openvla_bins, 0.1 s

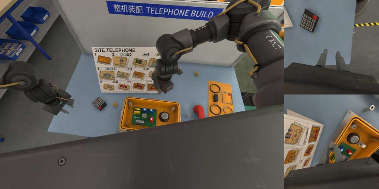R 98 -22 682, 0 44 90, 58 73 -35, 16. L -395 78 662, 0 45 89, -41 82 -41, 28. Base. Camera 1559, 0 -45 -89

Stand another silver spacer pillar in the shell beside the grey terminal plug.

113 142 121 128 136 143 18 128 128 128 128 128 128 64 128 128 128
